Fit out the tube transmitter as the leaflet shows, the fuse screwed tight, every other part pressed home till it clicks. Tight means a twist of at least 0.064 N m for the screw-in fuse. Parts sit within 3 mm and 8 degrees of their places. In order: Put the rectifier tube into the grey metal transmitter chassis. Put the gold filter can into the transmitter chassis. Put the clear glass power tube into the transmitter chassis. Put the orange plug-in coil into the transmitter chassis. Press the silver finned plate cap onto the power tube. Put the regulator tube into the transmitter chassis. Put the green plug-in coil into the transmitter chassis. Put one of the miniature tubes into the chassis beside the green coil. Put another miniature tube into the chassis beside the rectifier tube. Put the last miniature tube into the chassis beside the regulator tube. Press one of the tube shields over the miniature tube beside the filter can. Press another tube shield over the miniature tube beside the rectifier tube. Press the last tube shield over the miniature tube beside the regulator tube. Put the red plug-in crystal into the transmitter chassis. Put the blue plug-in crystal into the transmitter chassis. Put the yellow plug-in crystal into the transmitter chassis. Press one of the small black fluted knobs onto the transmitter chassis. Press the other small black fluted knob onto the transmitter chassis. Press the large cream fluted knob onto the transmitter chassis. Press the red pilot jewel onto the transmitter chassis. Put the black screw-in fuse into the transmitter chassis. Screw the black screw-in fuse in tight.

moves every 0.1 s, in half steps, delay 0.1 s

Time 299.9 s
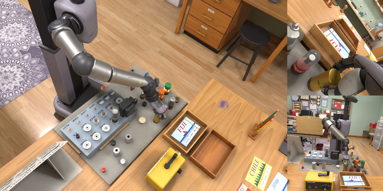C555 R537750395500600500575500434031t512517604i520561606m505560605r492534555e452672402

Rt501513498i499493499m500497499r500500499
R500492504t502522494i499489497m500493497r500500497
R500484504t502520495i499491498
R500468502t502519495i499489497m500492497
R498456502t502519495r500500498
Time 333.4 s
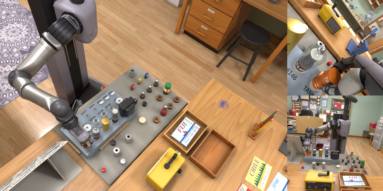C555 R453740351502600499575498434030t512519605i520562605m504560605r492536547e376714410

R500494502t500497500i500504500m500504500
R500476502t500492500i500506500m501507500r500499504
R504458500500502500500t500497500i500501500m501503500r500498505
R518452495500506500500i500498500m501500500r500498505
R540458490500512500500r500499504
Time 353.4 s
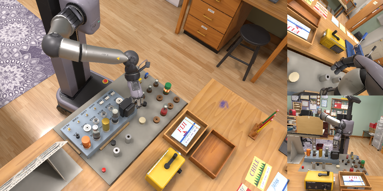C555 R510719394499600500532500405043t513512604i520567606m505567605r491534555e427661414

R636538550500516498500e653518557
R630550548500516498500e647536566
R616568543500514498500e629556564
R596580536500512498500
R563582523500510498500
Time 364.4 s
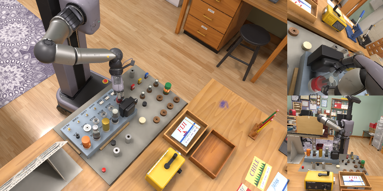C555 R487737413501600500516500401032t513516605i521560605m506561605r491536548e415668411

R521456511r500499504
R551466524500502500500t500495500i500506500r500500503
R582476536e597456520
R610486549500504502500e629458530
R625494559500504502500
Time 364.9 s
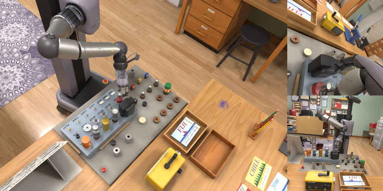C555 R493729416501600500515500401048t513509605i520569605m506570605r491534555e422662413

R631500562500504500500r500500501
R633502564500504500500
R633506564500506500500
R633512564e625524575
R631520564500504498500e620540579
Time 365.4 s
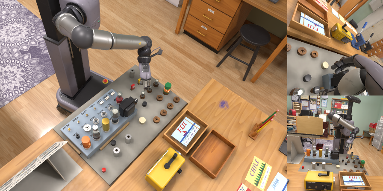C555 R521729428500600500511500401049t513509605i520570605m506570605r491534556e452657424

R629530560500504498500e612554583
R617544555500504498500e600564586
R600556548500504498500
R570562535
R541558520
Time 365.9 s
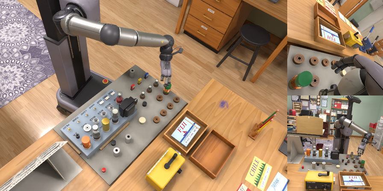C555 R547737440499600501508501400049t513509605i520570605m506570605r491534556e476669442

R518538507
R506518502
hold
hold
hold
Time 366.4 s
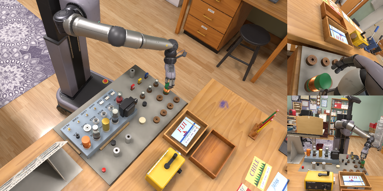C555 R552744442500600500507500400049t513509605i520570605m506570605r491534556e481675448

hold
R498498500
hold
R496498500
hold
R498498500
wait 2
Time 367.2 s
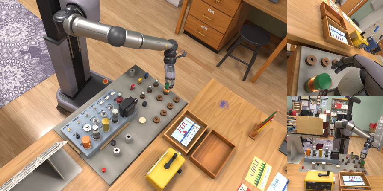C555 R552744442500600500507500400049t513509605i520570605m506570605r491534556e480675447

hold
R500514502t500504500i500498500m500498500
R500528504t500512499i499494500m499494499r500500498
R500536504t500503500i500498500m500498500r501500500
R498536502t500512498i500493499m500493499r500500498
R498526502t500501500i500497500m500498501r500500501
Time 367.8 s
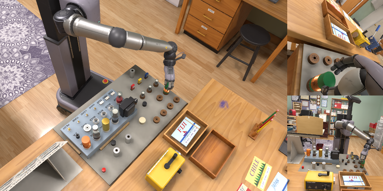C555 R552750442500600500507500400037t513516604i520565605m505565605r492534555e481678448

R498518502t500503500i500495500m500496500
Rt500496501i500496501m500501501
Ri500495500m500501500
Rt500507499i500497499m500496499
R500500502t501519496i499493498m500491498r500500497
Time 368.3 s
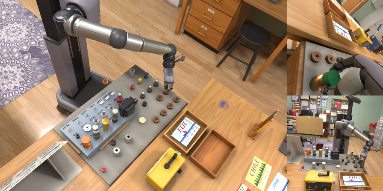C555 R552752442500600500507500400034t513516605i520560606m505564605r491534555e482679449

Rt501517496
R498498502t501515496i499492498
R498492500t502518495i499490497m499491497r500500498
R498482500t502521494i499488497m499489497r500500498
R500468500r500500498e496490492
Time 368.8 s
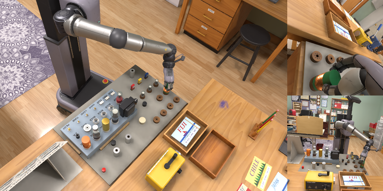C555 R552752442500600500507500400028t513520604i520559605m505561605r491534552e482679449

R498458502t502524492i498487497m500488496r500500498
R498456502t502525492i498487497m500488496r500500498
R498460502t502526491i498486496r500501498
R500472502m500487496r500501498
Rt503527491r500501498
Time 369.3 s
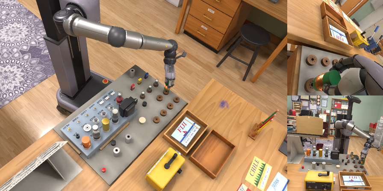C555 R552744442500600500507500400027t513520604i520559605m505560605r491535549e480676447

Rt503527490i498485496m500486495
Rt503528490r500501499
Rt503529489
Ri498484495m500485494
Rt503530488
hold
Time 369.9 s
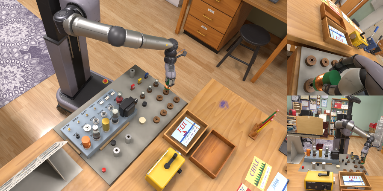C555 R552743442500600500507500400027t513520604i520558605m505560605r491536547e480675447

R498498502t503531488m500484494
Rt503531487i498483494
Rt504532487
Rt504533486m500483493
hold
hold
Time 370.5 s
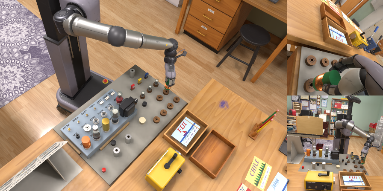C555 R552743442500600500507500400027t513520604i521558605m506560605r491536547e480675447

R498472502
R494444500
R486404493
R471378483e463432472
R451364468500500502500e444424456
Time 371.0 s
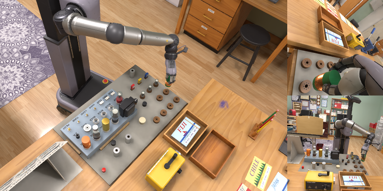C555 R551733442501600500507500400027t513520604i521558605m506560605r491536547e479670446

R430368455e427424443
R411384442e409428434
R397402431e395438429
R384424423e383454425
R376440417e373470426
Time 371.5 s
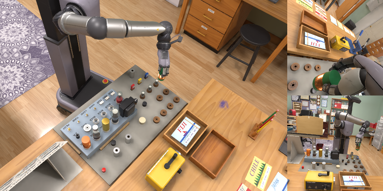C555 R535709430500600500508500400026t513520604i521558605m506560605r491536547e463655435

R370456416e367486430
R368468414e363504434
R368480412e361520440
R368488412498502502500e360536448
R366496412e360552456
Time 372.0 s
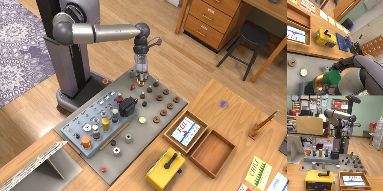C555 R508701412500600500507500400026t513520604i521558605m506560605r491536547e434652420

R368502414e362570464
R368510414500500502500t505533486e367592472
R370518412
R372530414
R374542416
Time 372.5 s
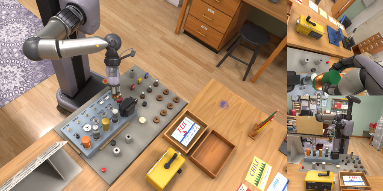C555 R477703391500600500507500400026t514520604i521558605m506560605r491536547e400673412

R380560421e411652520
R389580425e420638536
R403604436
R422618447
R448616466
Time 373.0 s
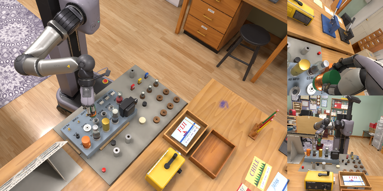C555 R455720376500600500507500400026t514520604i521558605m506560605r491536547e384701419

R471600483
R490570494
R498542500
R500520500
hold
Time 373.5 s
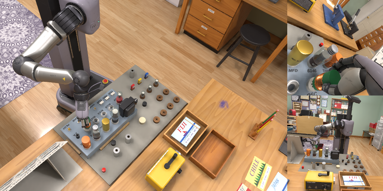C555 R452735373499600500507500400026t514520604i521558605m506560605r491536547e380706423

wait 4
R502498502
hold
hold
R504500502500500502500
R504502502
R502506502
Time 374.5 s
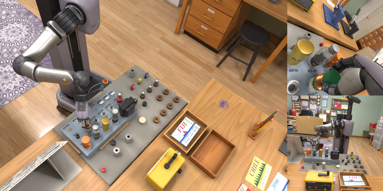C555 R452735373499600500507500400026t514520604i521558605m506560605r491536547e380706423

R500508502500500502500
R500510502
R502510502
R502508502
hold
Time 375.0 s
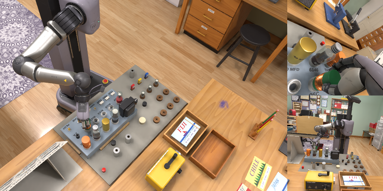C555 R452737373498600500507500400026t514520604i521558605m506560605r491536547e380705422

hold
hold
R500504502
R500508502
R500518502
R502524502
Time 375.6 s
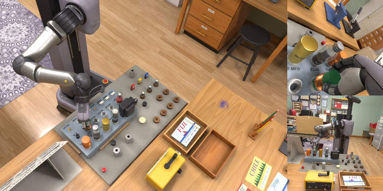C555 R452739373498600500507500400026t514520604i521558605m506560605r491536547e380705422

R502526502
R502532502
R500532500
R500532500t503533486i497484495m499485495
hold
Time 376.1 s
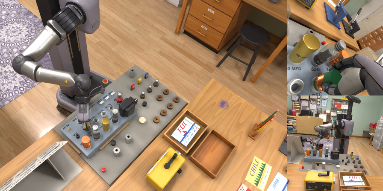C555 R452741373499600498507498400026t513520604i521557605m506560604r491536547e380705423

hold
R500528502
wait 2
R500508502
R500492502
R500486502
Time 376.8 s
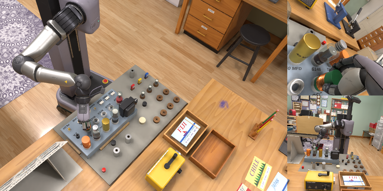C555 R452741373499600499507499400026t513521604i520557605m505560604r491536547e380705423

R500484502
R500484502
hold
hold
R502494502t502526491i498488497m499487496
R500500502t500509498i499496499m500496499e500508502
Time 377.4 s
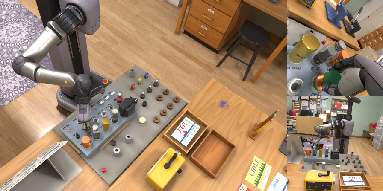C555 R452740373498600500507500400026t513520604i521558605m505560605r491536547e380705423

R500502502t500499500i500501500m500501500
Rt500498500i500502500m501502500
R500500502500500500500t500498500i500503500m500503500
R500494502t500500499i500501500m500501500
R500472504t500498500i500503500m500503500
R504446506500498500500t500498500i500501500m500500499
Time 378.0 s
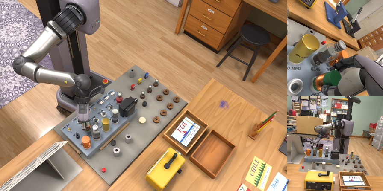C555 R452740373498600499507500400033t513517604i521561605m505563605r491536547e380706423

R519422517500494500500m500499500
R537408532500488500500t500498500i500501500r500499504
R565412557500482500500t500499500i499501500r500498505
R588428580500476500500r500498506
R604448595500474500500t500501500r500499504
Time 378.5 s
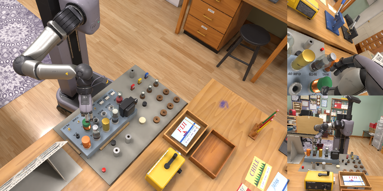C555 R457725378498600499513499401036t513515604i520563605m505563605r491535550e383701419

R613468603502470500500r500500503
R617484607502468500500r500500502
R619494609502468500500
R619504609502466498500
R619512609502466498500
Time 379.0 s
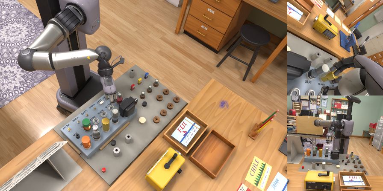C555 R483718400498600499536500407035t513515604i520563605m505563605r491534555e402676411

R617524607502466498500
R615538605502466498500
R611556601502468498500
R602576596502470498500
R586600580502472498500e615508517
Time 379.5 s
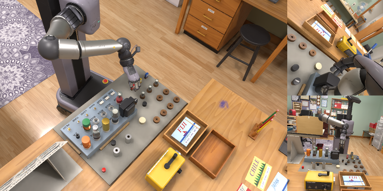C555 R505724420499600499555500417035t513515604i520563605m505563605r491534555e423664412

R567616561502474498500e597532512
R542612538502480498500e568544505
R523592521502486498500
R508558510502492498500
hold
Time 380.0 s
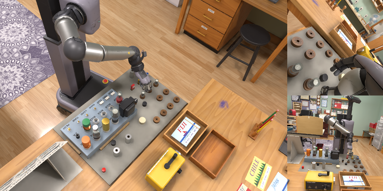C555 R518747432499600500569501427035t513515604i520563605m505563605r491534555e443669415

R500508504
hold
hold
hold
R500514502t500503500i500499500m500499500
R500530500t500510498i500495499m500496499r500500499
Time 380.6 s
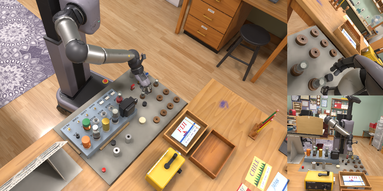C555 R518749432500600500569500428035t513515604i520563605m505563605r491534555e444670415

R498540500t500501500i500499500m500499500r500500501
R498542502t500507499i500496499m500496499r500500499
R498532502t499499501i500498501m500498501r500500501
R500520502t500502501i500497501m500496501
R500508502t500502501i500497501m500496501
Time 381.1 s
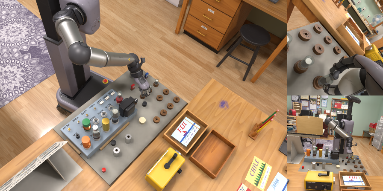C555 R518757432500600501569501428024t513522604i520558605m505559605r491534555e446673415

R500504502t500504500i500494500m500495500
Rt500505500i500493500m500494500
Rt500504500i500494500m500494500
Rt500501500i500498500m500499500
R500498502t501511497i499494498m500496498r500500499
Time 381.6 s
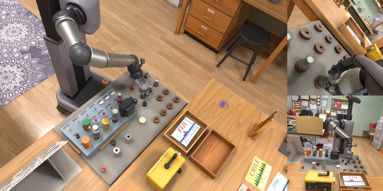C555 R518757432500600500569500428016t513524605i520553606m505553606r491534556e446673415

R500492502t502521492i498490496m500492495r500500497
R500484502t503526489i498487495m499488494
R500470502
R500458502i498486495m499487495r500500498
R500456502r500500498
